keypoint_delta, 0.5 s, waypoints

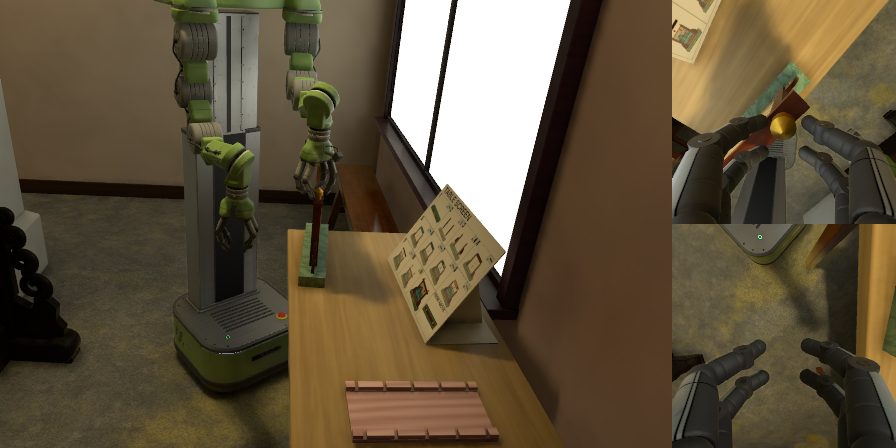R -221 741 1371, 0 100 0, 100 0 -5, 35, tips 18 -25 146, 18 25 147, -18 25 146, -18 -25 146. L -11 573 1407, 0 100 0, -75 0 -66, 33, tips 19 25 146, 18 -25 146, -18 -24 146, -18 24 147. Base. Camera 842, 4 43 90, 100 -8 0

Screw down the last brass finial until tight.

R500500500505500500496500500t500500500i500500500m500500500r500501500 L494500489537501478467501523t500500500i500500500m500500500r500500500 B500500500
